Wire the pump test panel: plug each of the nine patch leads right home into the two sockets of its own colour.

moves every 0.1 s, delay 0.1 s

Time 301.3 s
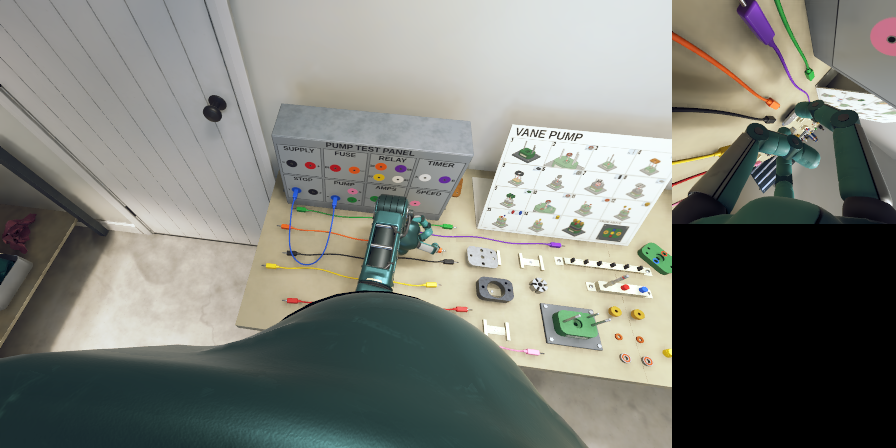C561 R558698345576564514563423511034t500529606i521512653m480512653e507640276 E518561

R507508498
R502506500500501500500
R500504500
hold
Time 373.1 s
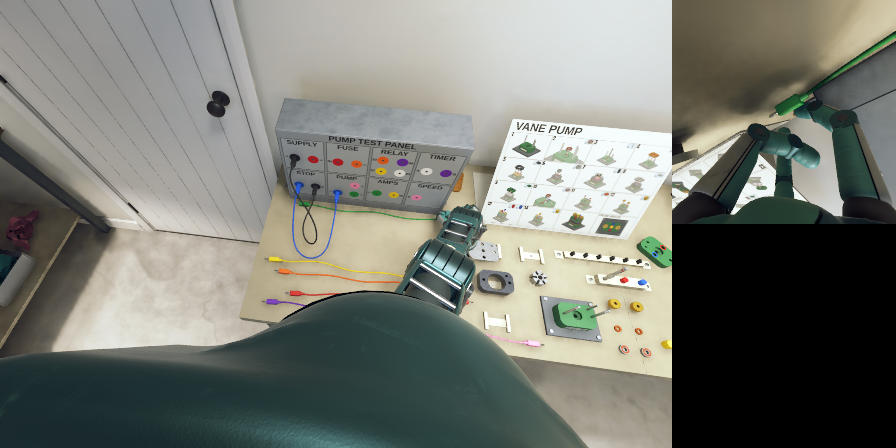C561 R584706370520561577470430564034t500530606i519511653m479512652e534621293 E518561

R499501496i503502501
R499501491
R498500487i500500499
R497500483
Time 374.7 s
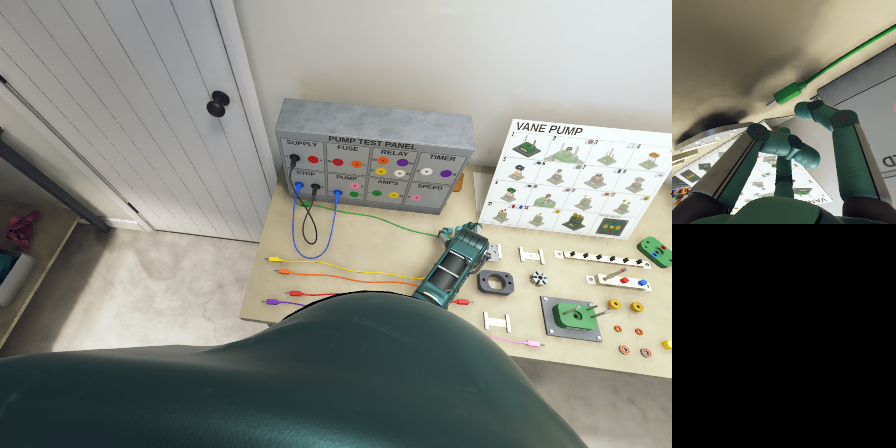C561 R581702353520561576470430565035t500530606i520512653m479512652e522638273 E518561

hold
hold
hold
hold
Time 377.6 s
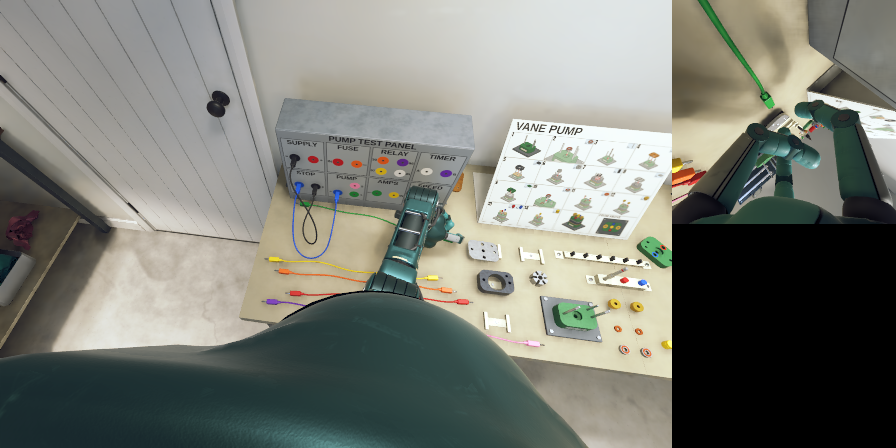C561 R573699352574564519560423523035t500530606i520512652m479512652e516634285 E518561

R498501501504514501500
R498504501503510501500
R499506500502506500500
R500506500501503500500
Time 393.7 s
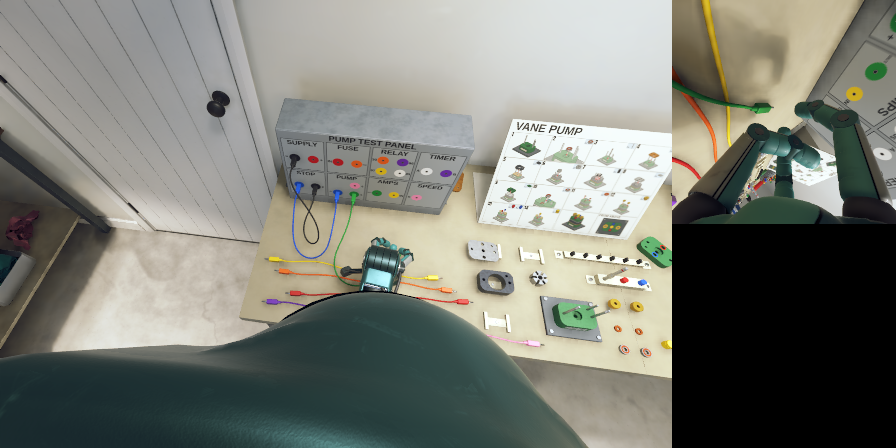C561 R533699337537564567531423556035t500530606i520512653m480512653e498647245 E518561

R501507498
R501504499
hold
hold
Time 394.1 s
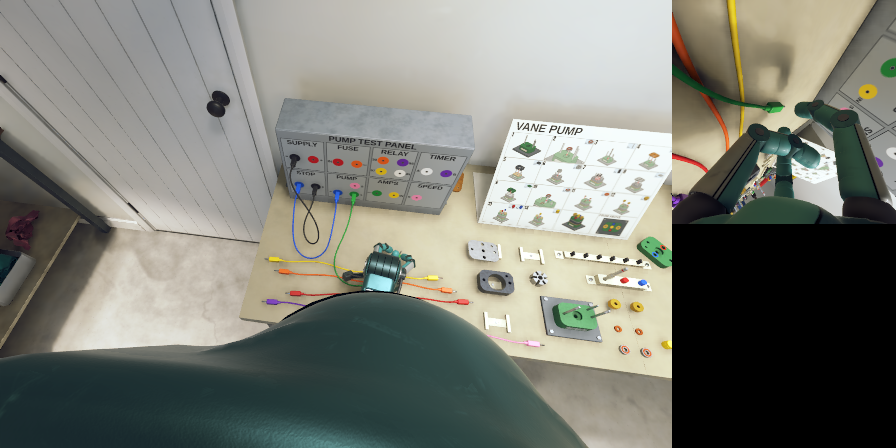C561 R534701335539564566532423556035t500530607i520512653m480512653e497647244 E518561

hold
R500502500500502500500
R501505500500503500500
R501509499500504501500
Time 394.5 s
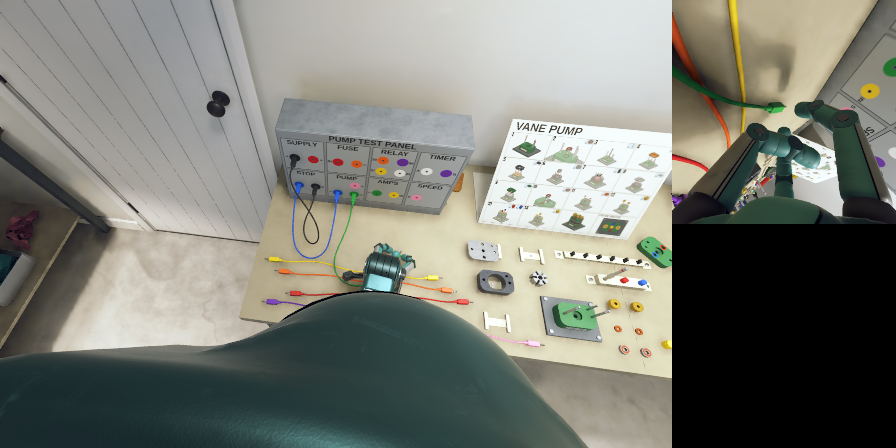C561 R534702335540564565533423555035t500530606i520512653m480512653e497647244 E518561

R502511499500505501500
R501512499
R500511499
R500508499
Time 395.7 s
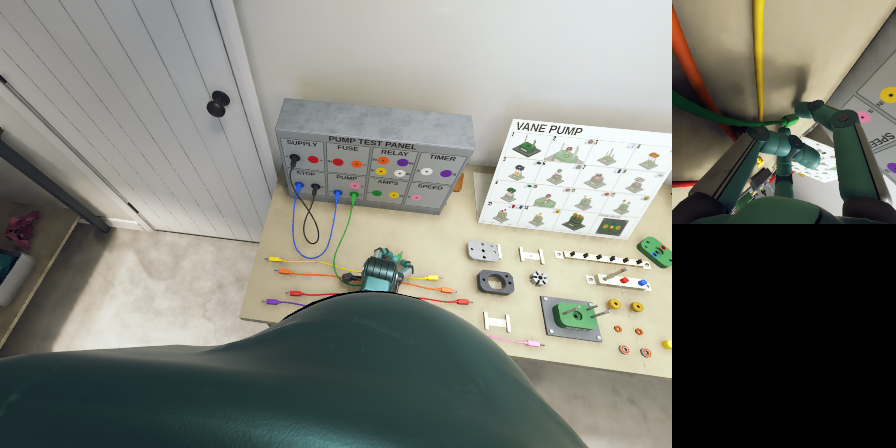C561 R535708334543565563536424553035t500530606i520512653m480512653e498647245 E518561

Ri482489490m518489490
Ri482489490m519489490
R500501500i482490488m518490488
Ri483490488m518490488
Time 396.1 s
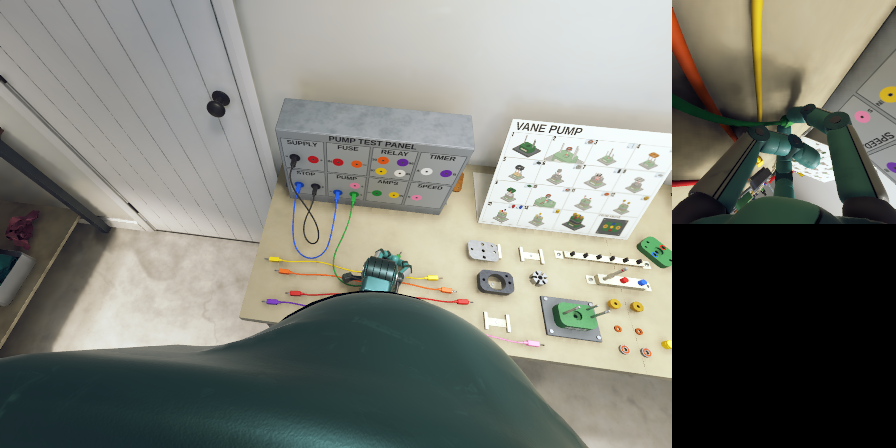C561 R535708335543564564536423553021t500530607i511506649m488507650e498647245 E518561

hold
hold
Rt500499498
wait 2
R500497500
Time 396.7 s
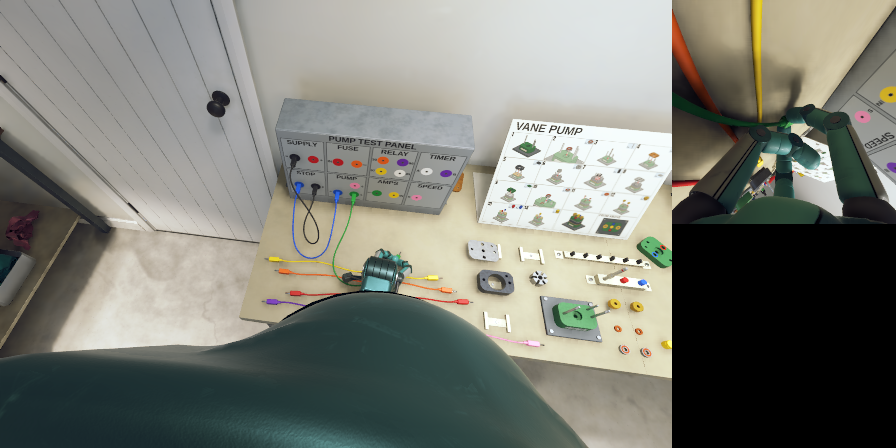C561 R535708335543564564536424553020t500529605i510506649m488507650e498647245 E518561

R499493502
R497487508500497500500
R494483515501494499500
R489480523501489499500
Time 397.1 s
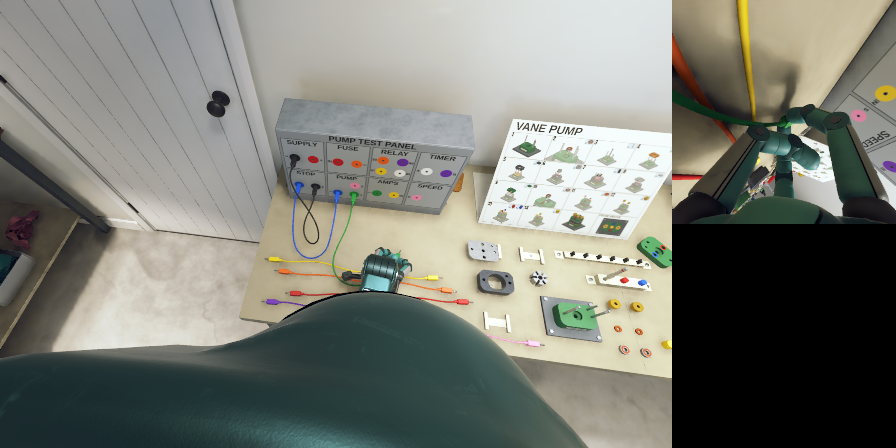C561 R534706336542565564536424554020t500529605i510506649m488507650e498647245 E518561

R486479530501486499500
R483479536501484500500
R483480540501483500500
R483482538501483500500
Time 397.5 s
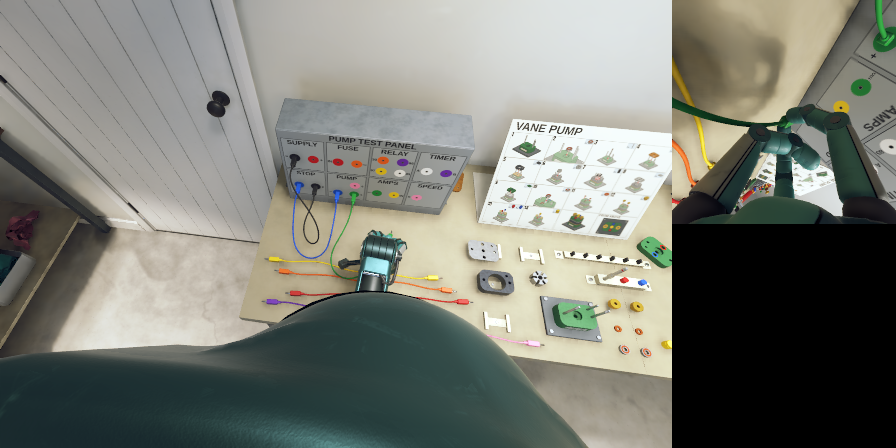C561 R529697347530563571525423558020t500529605i510506649m488507650e500647253 E518561

R486485534501485500500
R490489527500489500500
R494492522500492500500
R497496515
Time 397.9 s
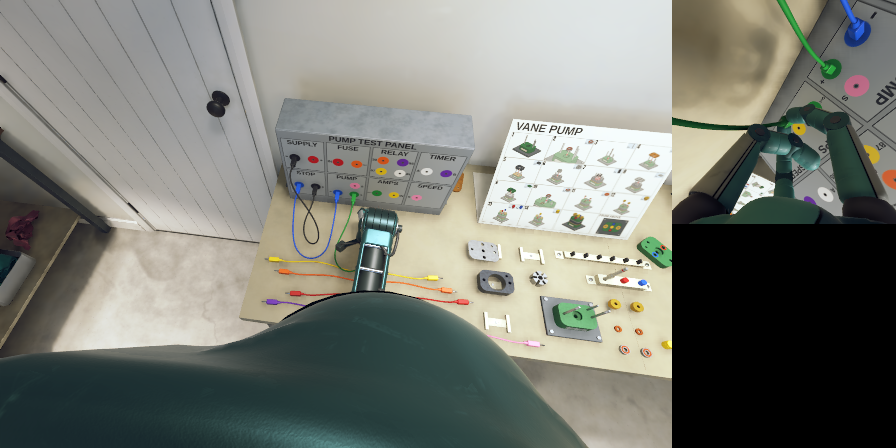C561 R523691362515562577512422561020t500529605i510506649m488507650e502644264 E518561

R499499509
R500500505
R501500503
hold
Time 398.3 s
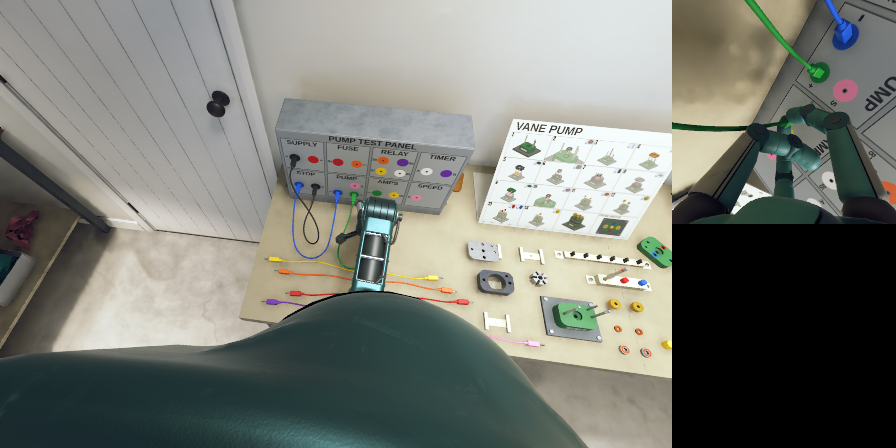C561 R522690366512563577510422562020t500529605i510506649m488507650e503643268 E518561

hold
hold
R500500501501501500500
R500500503502502499500
R500501504502502499500
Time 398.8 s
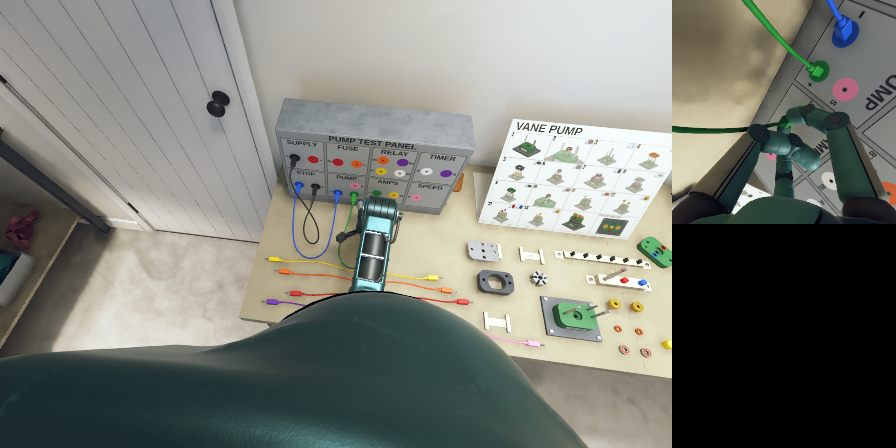C561 R522690367513562578510421561020t500529605i510506649m488507650e503643269 E518561

R501501504502502500500
R501500505
R501500505
R501500506
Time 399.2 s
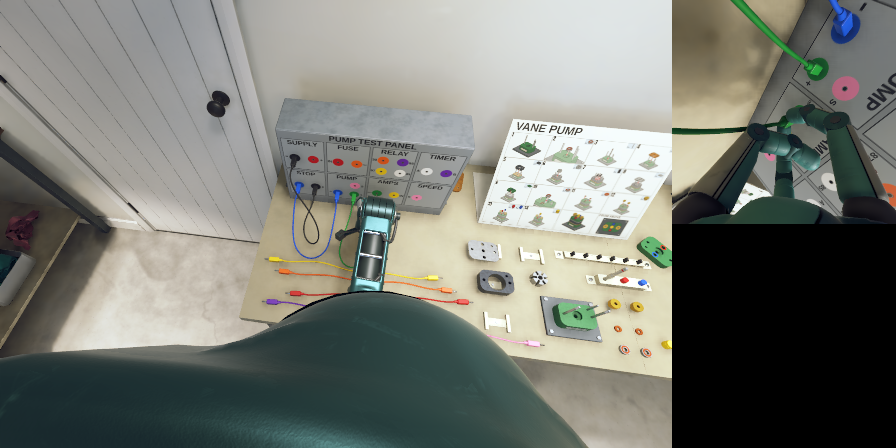C561 R523690369515560579511420559020t500529605i510506649m488507650e503643269 E518561

R501500506
R501500506
R501499506
R501499506
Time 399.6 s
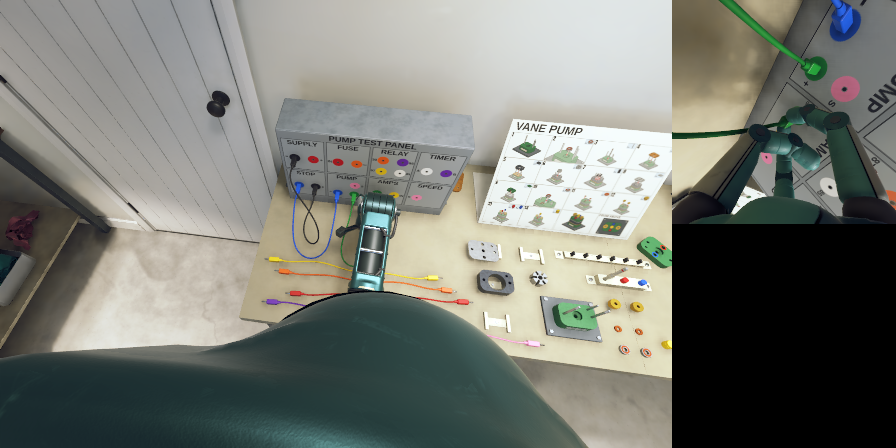C561 R523690372515560578511420559020t500529605i510506649m488507650e503642272 E518561

R501500507
R501500508
R502499509
R502499510
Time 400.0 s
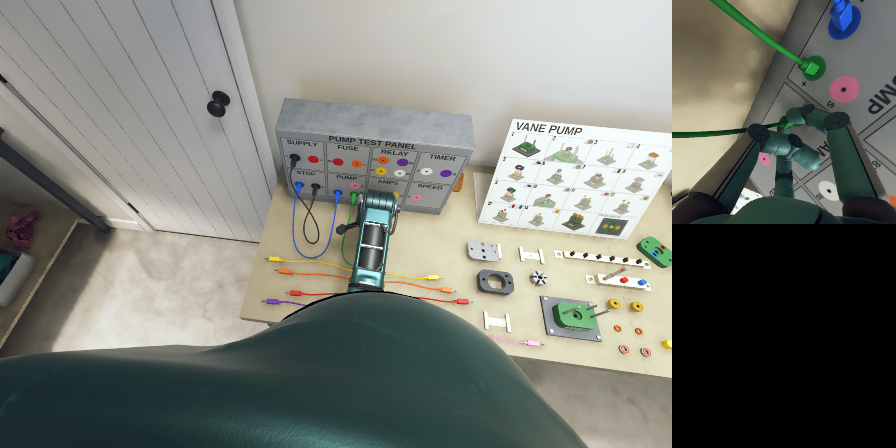C561 R523690374515560578511420559020t500529605i510506648m488507650e504641274 E518561

R502499512
R502500512
R502499512
R503499514
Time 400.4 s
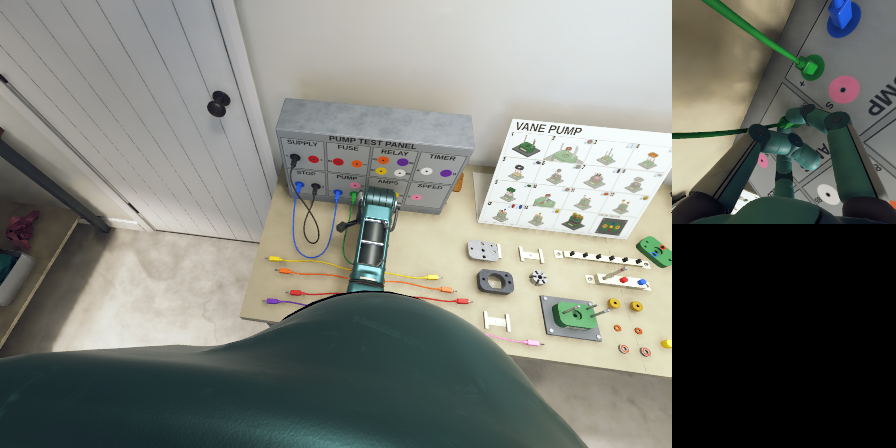C560 R523690375515561578511420560020t500529605i510506648m488507649e504641277 E518561

R503499517t500500499
R501502503500500500500
hold
Rt500500501
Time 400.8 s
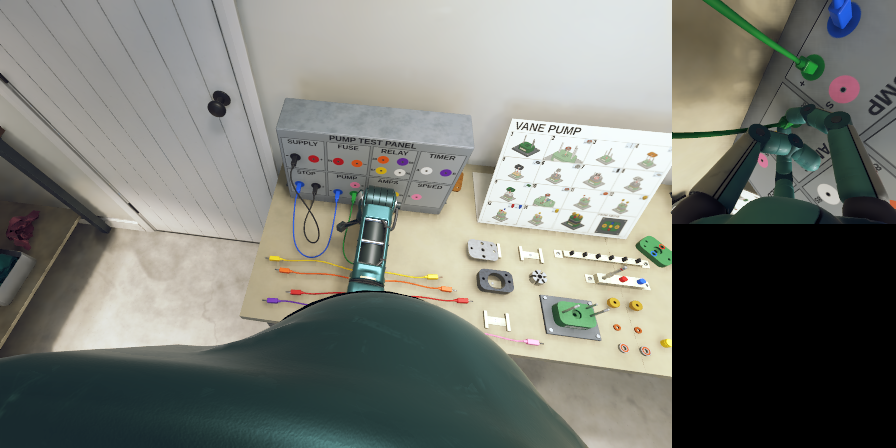C560 R523690375514560578511420559020t500529604i511506648m488507649e504641277 E518561

R500502504
hold
hold
R500502501
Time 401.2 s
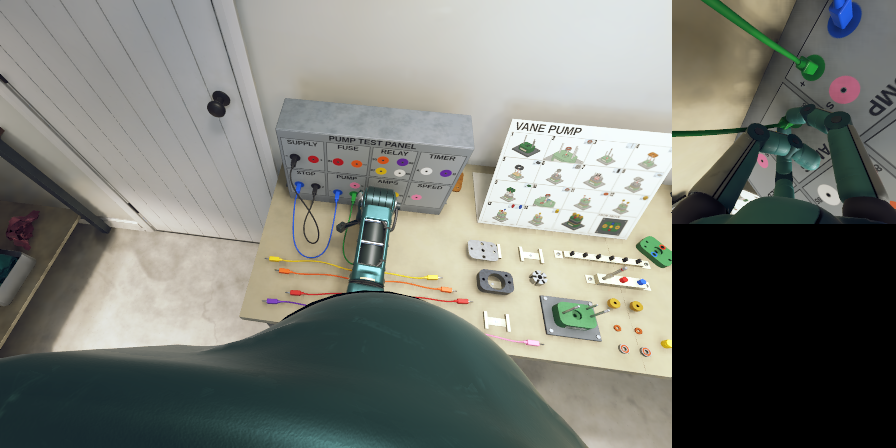C560 R523691375515561578511421560020t500529605i510506648m488507649e504641277 E518561

R500502498
R500502498
R500502498499500500500
hold
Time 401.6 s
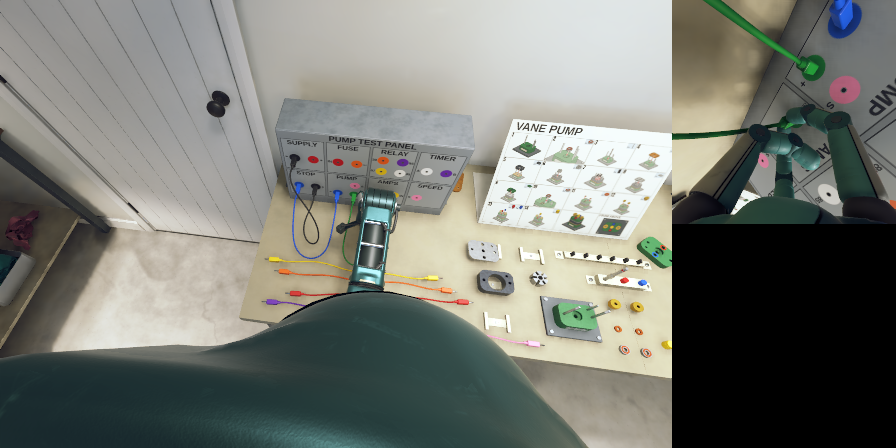C561 R523690374515561578511420560020t500529605i511506648m488507649e504641274 E518561

hold
Ri509505498m491505498
Rt500500501
Ri509505498m491505498
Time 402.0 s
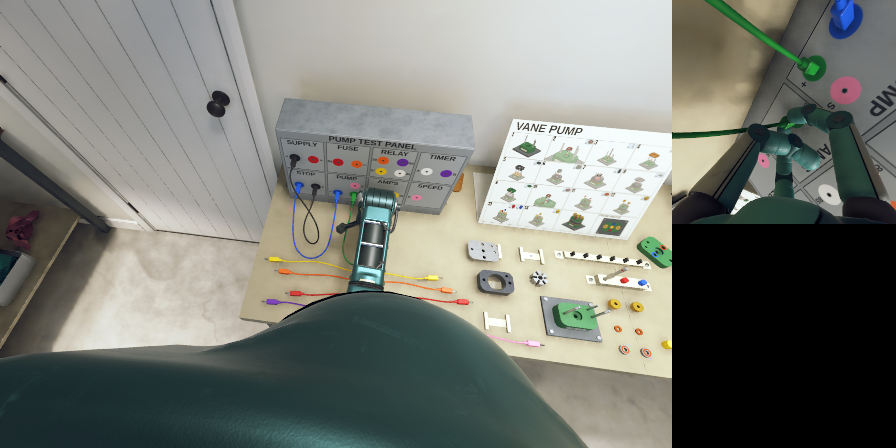C561 R523691374515561578511421560024t500529605i513508647m485508648e504641275 E518561

Rt500501502i512507501m491505501
Ri505503504m497502503
Ri499500504m501499504
Rm503498503
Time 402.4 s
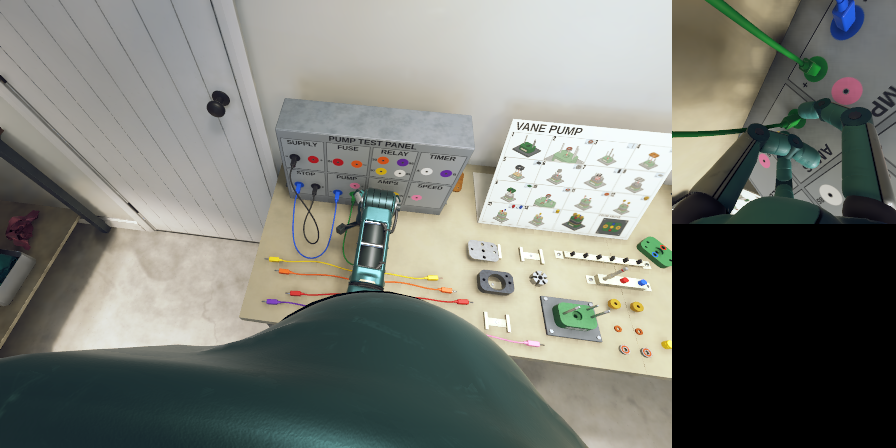C561 R523691374514561578511421560040t500530607i524514649m476514649e504641275 E518561

Ri497498503m503498502
hold
hold
hold
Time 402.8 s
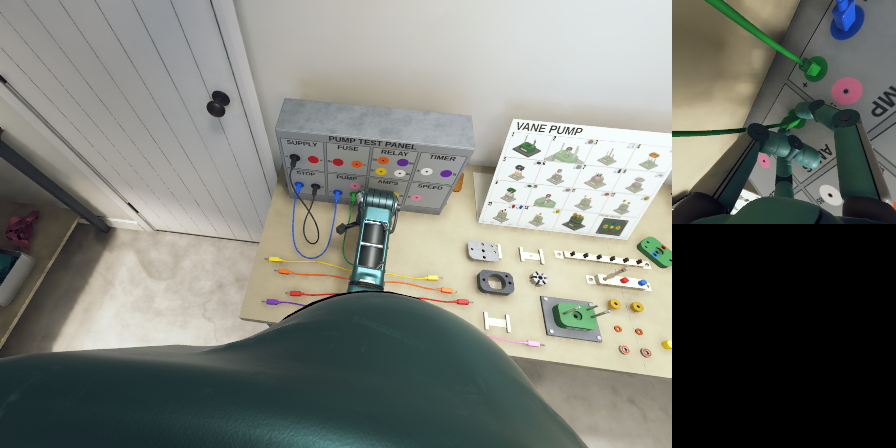C561 R523691373514561578511421560035t500530607i521512652m480512652e504641275 E518561

hold
R499498497
R500495493
R503489487500502500500
R508484482500505500500
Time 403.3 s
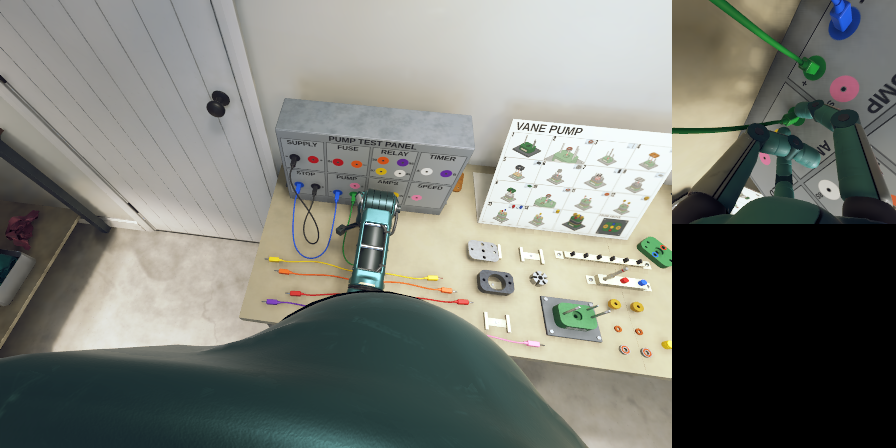C561 R523690372515561578511421560035t500530607i520512652m480512652e503642273 E518561

R515478477500509500500
R521474474499512500500
R528474472499515500500
R534477470500517500500
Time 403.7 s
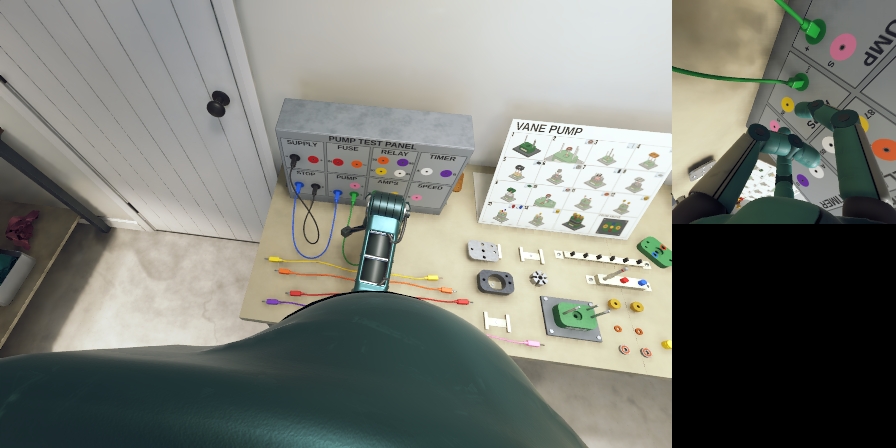C561 R530680362525562575519421559035t500530607i520512652m480512652e503644267 E518561

R537483468500518500500
R538489466500518500500
R538494465500518500500
R539498464500517500500
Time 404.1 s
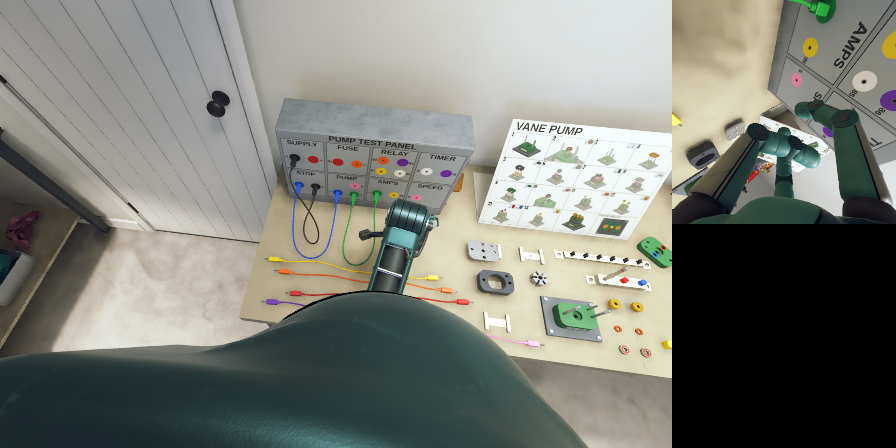C561 R546674348542562566534421552035t500530607i520512652m480512652e504645261 E518561

R539501464500517500500
R539503463499518500500
R538505464499518500500
R538507464499518500500
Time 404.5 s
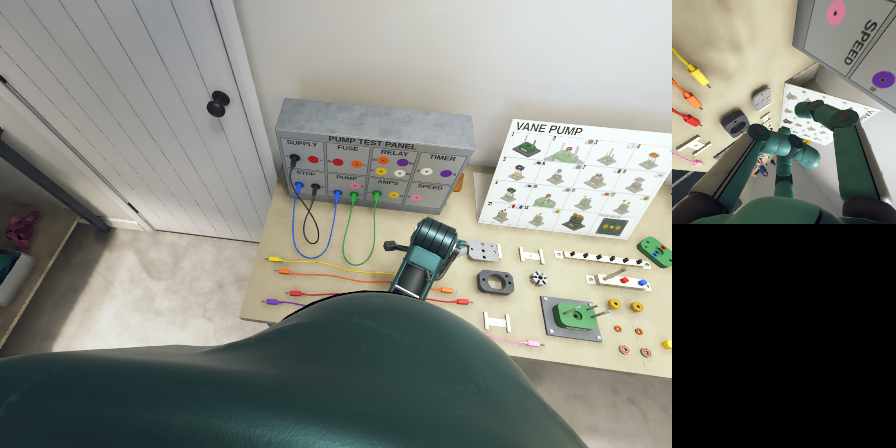C561 R562674332557562553546422542035t500530607i520512652m480512652e504646256 E518561

R538510464499518500500
R538511464499519500500
R538513464500518501500
R537513464500517501500
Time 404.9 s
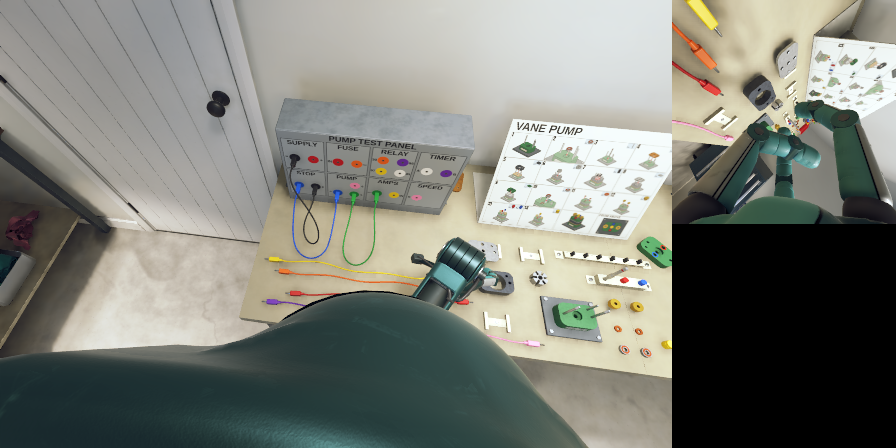C561 R578678316568563536556423530035t500530607i520512652m480512652e506646253 E518561

R537515464500516500500
R536518464499514500500
R534521463499511500500
R533523463500508500500
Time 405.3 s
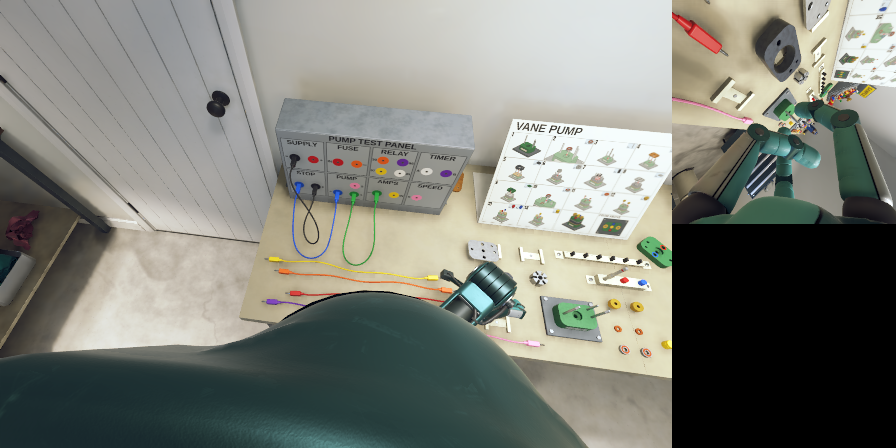C561 R593685300574564521562423517035t500530607i520512652m480512652e509646253 E518561

R532524464500507500500
R530523466500506500500
R525521472500505500500
R519519479500504500500
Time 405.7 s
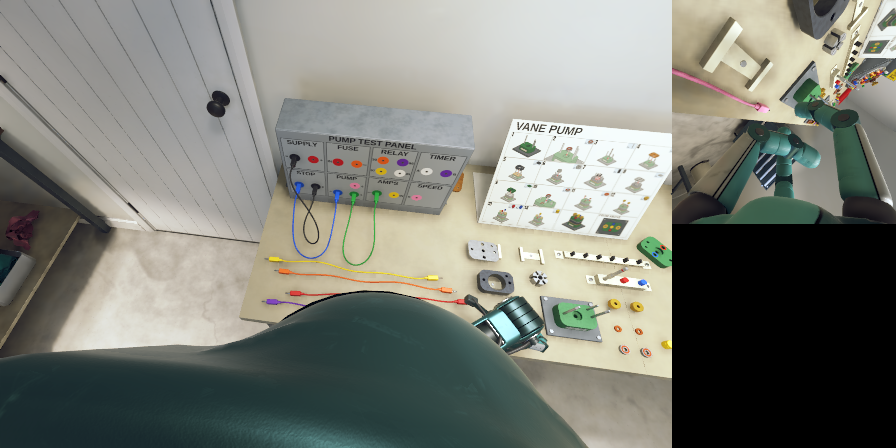C561 R606695285575564514563423511034t500530607i520512652m480512652e513645251 E518561

R511514487499503500500
R505511493
R501507498
R500504500
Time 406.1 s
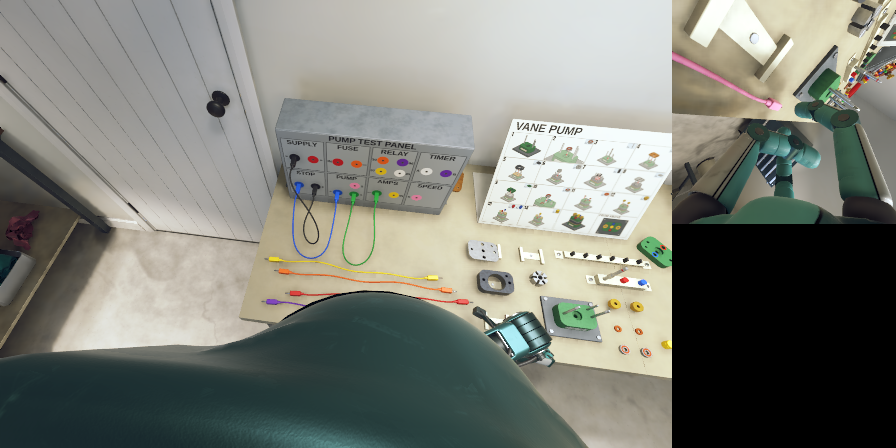C561 R610701280576564512564423510035t500530607i520512652m480512652e516645251 E518561

hold
hold
hold
R500502500
R501505499500501500500
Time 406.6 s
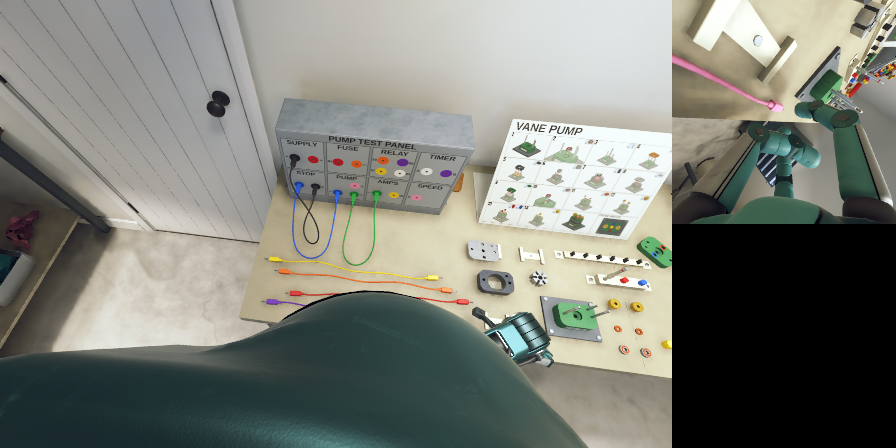C561 R610701280576564512563423510035t500530607i520512652m480512652e517644251 E518561

R501509498
R501511497500501500500
R500512498
R500510499
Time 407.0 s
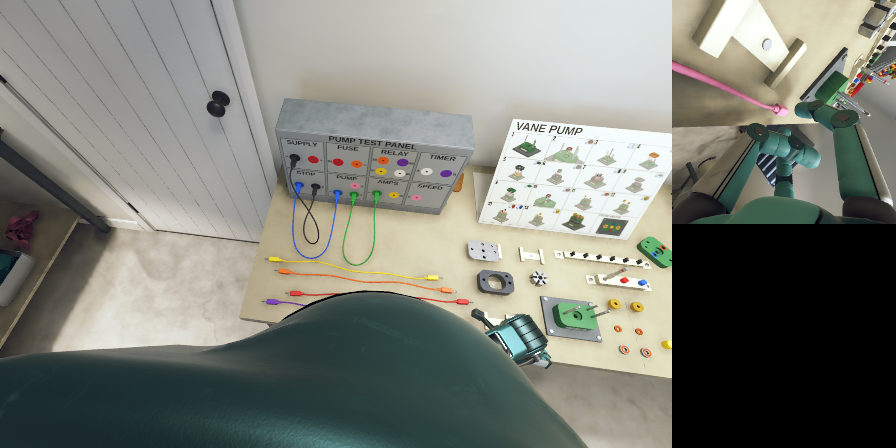C561 R611705280576564511564423509035t500530607i520512652m480512652e517644251 E518561

R500508500
R500506500
hold
hold
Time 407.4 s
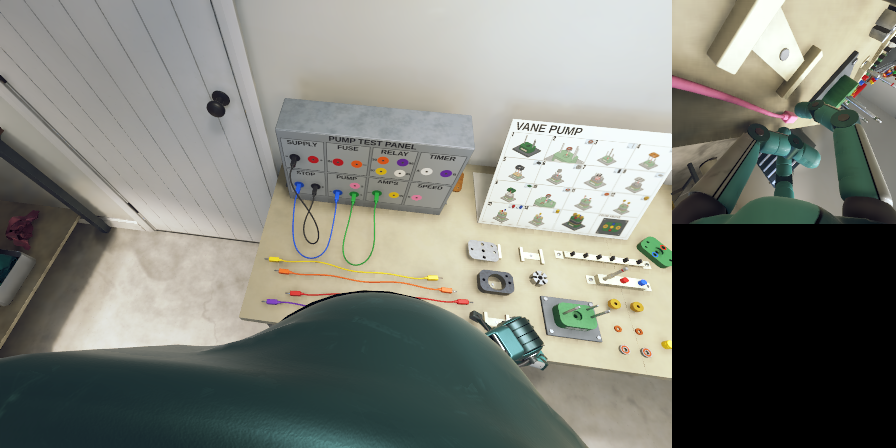C561 R611708280576564511564423509035t500530607i520512652m480512652e518644252 E518561

hold
hold
Ri491495500m509495500
Ri482490491m518490491
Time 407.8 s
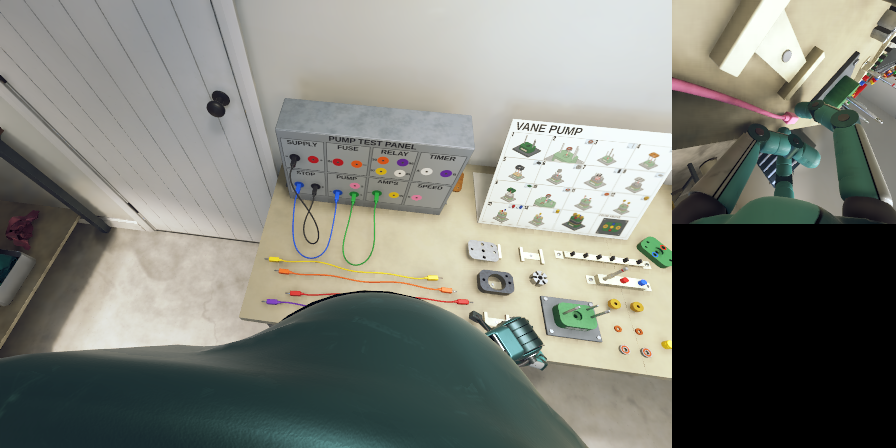C561 R611708280576564511564423509034t500530607i520512652m480511652e518644252 E518561

Ri482489490m518489490
Ri482490488m518490488
Ri483490488m517490488
hold
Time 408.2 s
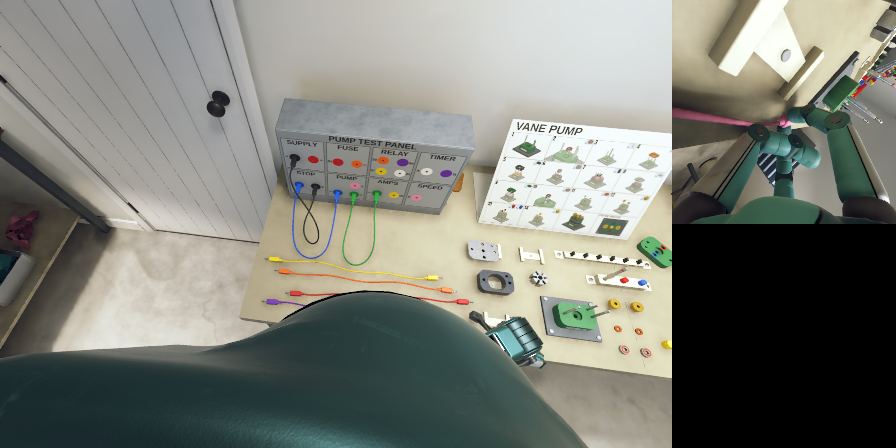C561 R611708280576564511564423509021t500530607i511506649m488507650e518644252 E518561

hold
Rt500500499
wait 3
R500496500
R499491501
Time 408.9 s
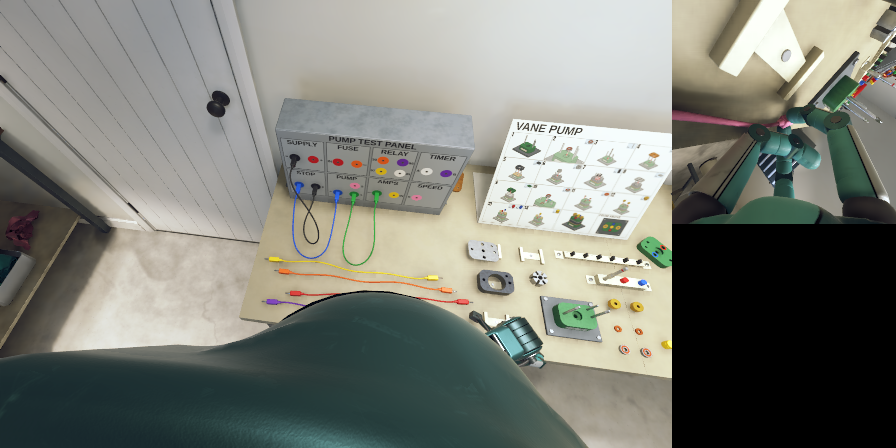C561 R611708280576564511564423509021t500530606i511506649m488507650e518644252 E518561

R500481503501498499500
R499471506501496498500
R499460510501493497500
R498453513501491497500
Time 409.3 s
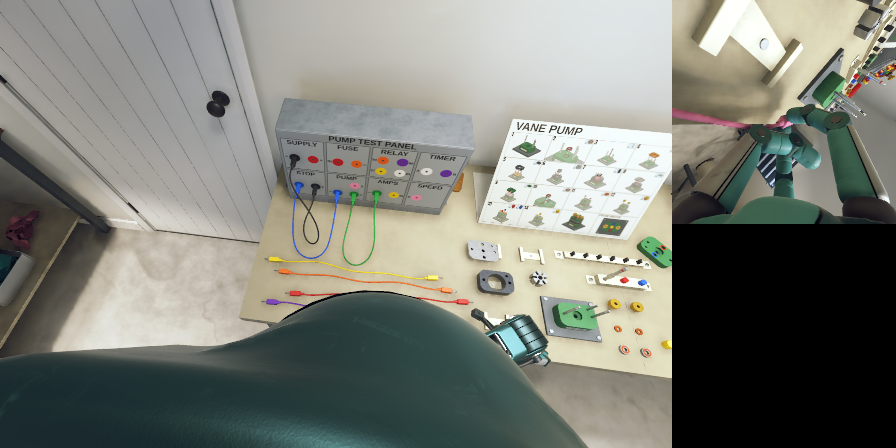C561 R610701281576563513563423510021t500530606i511506648m488507650e516645251 E518561

R497450515501490496500
R497448516501489495500
R498448517501489495500
R498447517502489496500
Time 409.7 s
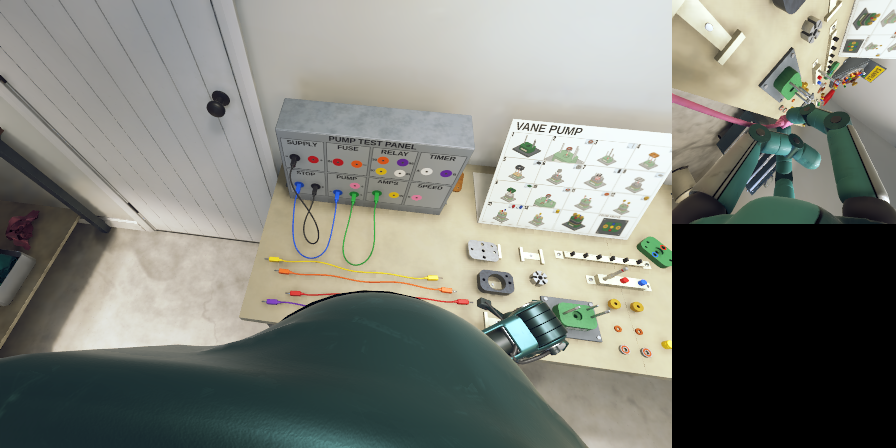C561 R609681287577559524556419517021t500530606i511506648m488507650e515645251 E518561

R498448516502489496500
R497451517502488496500
R493460519502488496500
R489471522502488497500
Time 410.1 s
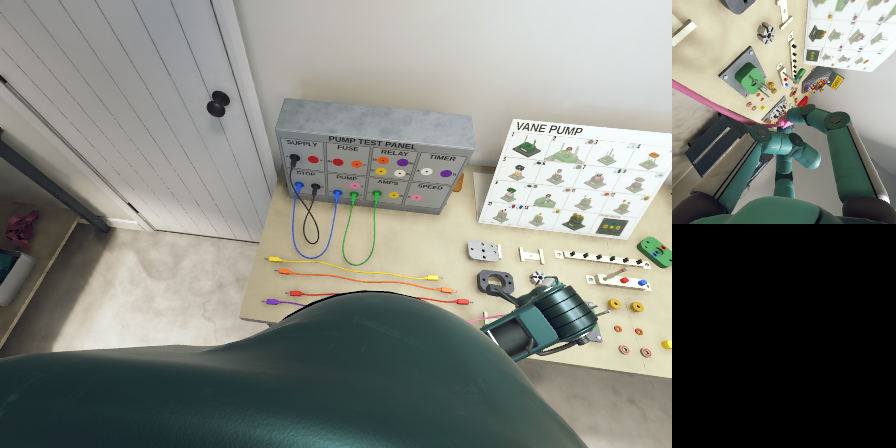C561 R608660294575554538548416524021t500530606i511506648m488507650e519644253 E518561

R482489525501488499500
R476504528500488500500
R471517532499487501500
R468523533499487502500
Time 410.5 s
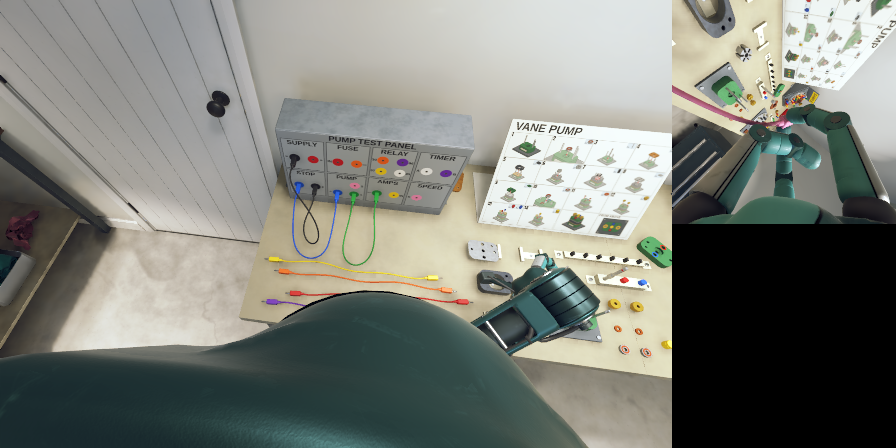C561 R601653305569552551542414531021t500530606i511506648m488507650e519643255 E518561

R467526534499487502500
R466527534498486502500
R466526534498486501500
R466525534498486501500
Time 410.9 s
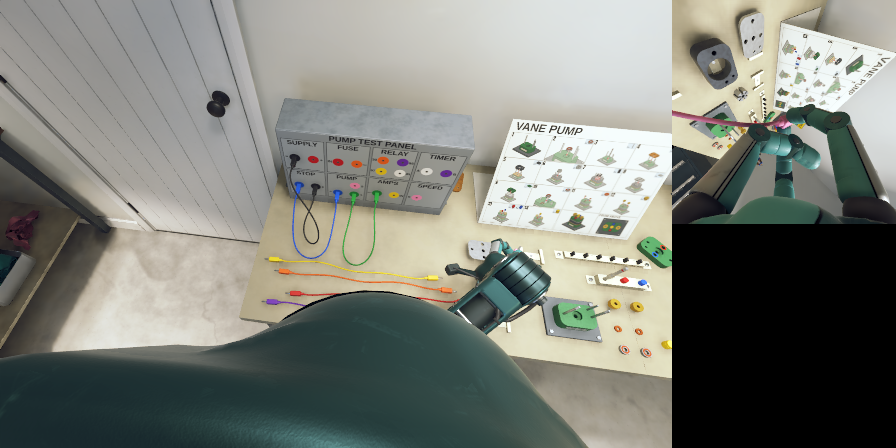C561 R588663319557554562537416540021t500530606i510506648m488507650e513645255 E518561

R467524534499486502500
R467523535498485502500
R467523535498485501500
R467523535498484501500
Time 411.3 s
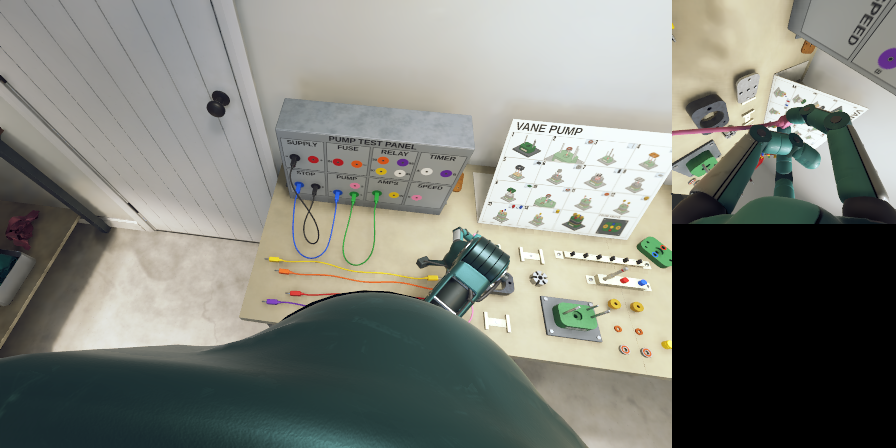C561 R573674334542557570530418549021t500530606i510506648m488507650e510645257 E518561

R467523535498484502500
R467522535497484502500
R470520534497485501500
R474518531498487500500
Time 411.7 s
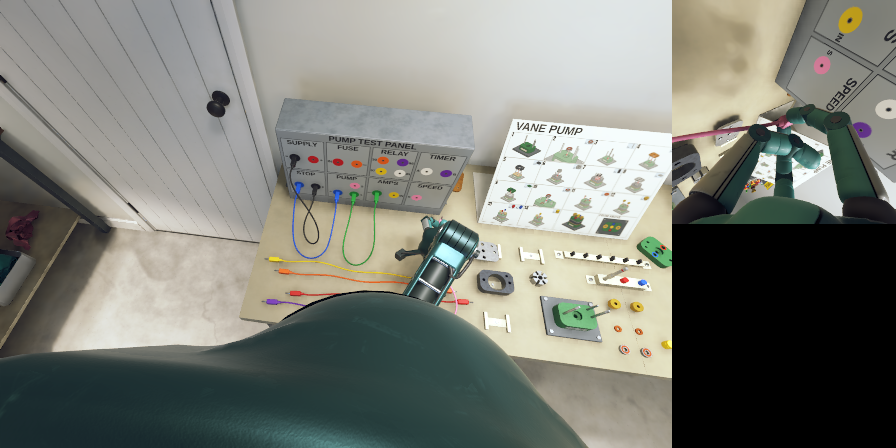C561 R559683349525560576519420557021t500530606i510506648m488507650e511644262 E518561

R480514526498490500500
R487509521499493501500
R494504514499496501500
R498501509
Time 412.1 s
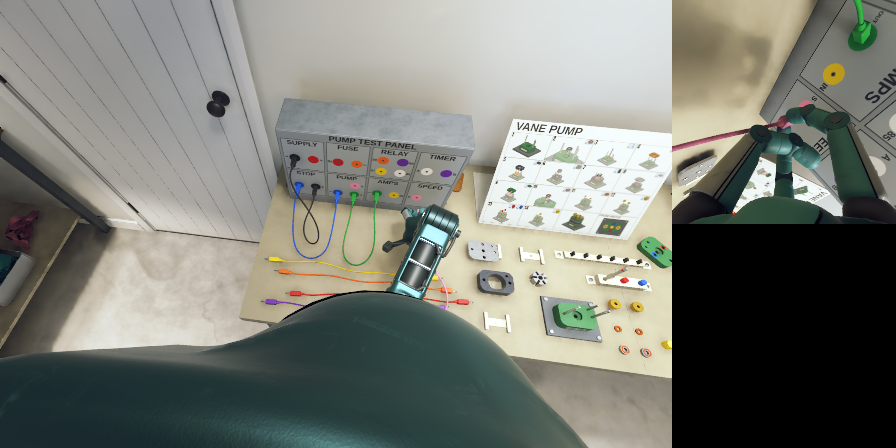C561 R550690361513562577511422562021t500530606i510506648m488507650e512642270 E518561

R501500505
R501500504
hold
hold
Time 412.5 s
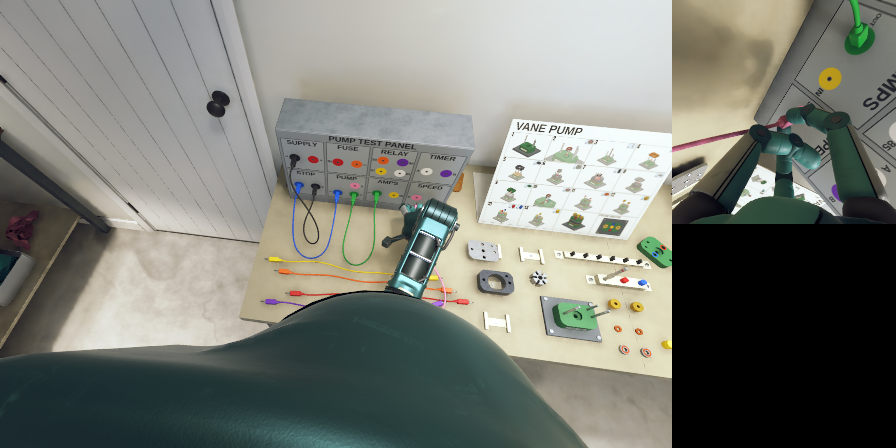C561 R550690364512563577510422562021t500530606i510506648m488507650e513641272 E518561

hold
hold
R500500500501500500500
R500500502502500499500
R500500503503500499500
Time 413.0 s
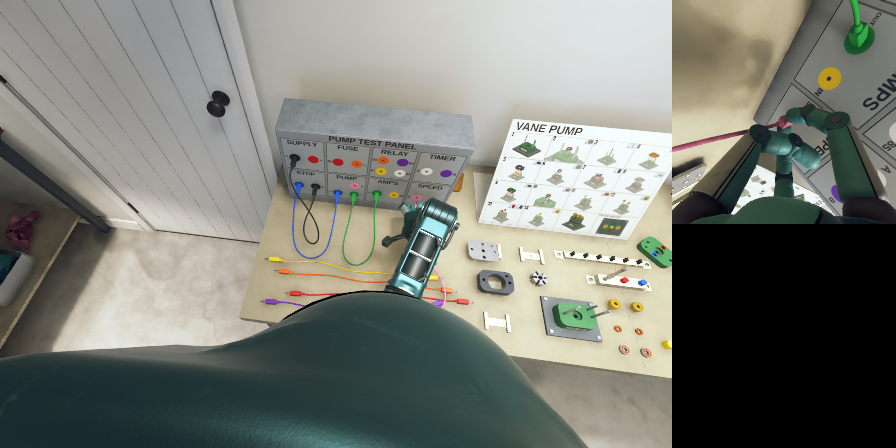C561 R550690364512563577510422562021t500530606i510506648m488507650e513641272 E518561

R500500504
R501500504501500500500
R501500505
R501500506
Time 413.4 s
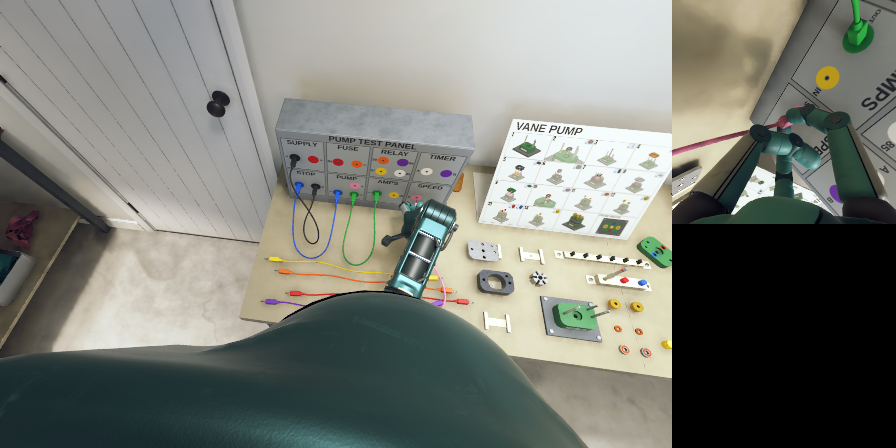C561 R550690365512560579509420559021t500530606i510506648m488507650e513641273 E518561

R501500506
R501499506
R500500506
R501500507
